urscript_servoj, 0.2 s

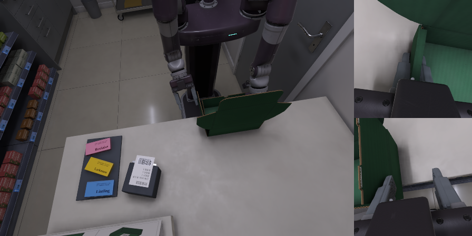R joints 9 26 40 124 -19 -53 12, 419 -186 961, 67 16 -73, 1 -98 -20, 64. L joints -13 39 41 93 17 -24 -4, 500 112 886, 52 0 -85, 0 -100 0, 13. Torso joints 798. Base. Camera 852 -237 1605, -50 -1 -87, 13 99 -9
servoj([0.1554, 0.4588, 0.6990, 2.1691, -0.3311, -0.9296, 0.2126]) # right
rq_move(83) # right
servoj([-0.2341, 0.6778, 0.7086, 1.6168, 0.3041, -0.4168, -0.0751]) # left
rq_move(219) # left
set_torso([0.798])
set_base([0.000, 0.000, 0.0000])

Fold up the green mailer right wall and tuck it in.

servoj([0.4037, 0.5908, 0.5689, 2.0551, -0.8571, -0.8722, 0.5807]) # right
rq_move(66) # right
servoj([-0.2372, 0.7009, 0.7352, 1.6032, 0.2918, -0.4858, -0.0636]) # left
rq_move(244) # left
set_torso([0.797])
set_base([0.000, 0.000, 0.0008])
